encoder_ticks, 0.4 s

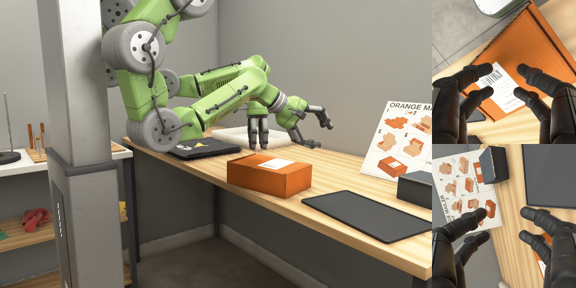R joints -5 -45 46 112 137 74 4, 489 -249 1028, 77 -27 -57, -54 19 -82, 43, tips 18 -30 147, 18 29 147, -18 29 146, -18 -29 146. L joints -24 -13 77 41 60 -133 -46, 452 -25 962, -9 -17 -98, 52 83 -19, 30, tips 18 24 147, 18 -23 146, -18 -22 147, -18 22 146. Torso joints 787. Base. Camera -310 -919 1211, 54 82 -21, 83 -55 -1
1995,1538,2569,3325,3612,2885,2098,43,18,-30,147,18,29,147,-18,29,146,-18,-29,146,1770,1896,2924,2514,2731,540,1528,30,18,24,147,18,-23,146,-18,-22,147,-18,22,146,787,0,0,2048

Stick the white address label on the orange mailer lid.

2051,1527,2590,3342,3659,2897,2030,45,18,-30,146,18,31,146,-18,31,146,-18,-31,146,1872,1778,3036,2562,2773,424,1501,45,18,31,147,18,-30,146,-18,-30,147,-18,30,147,786,0,0,2048
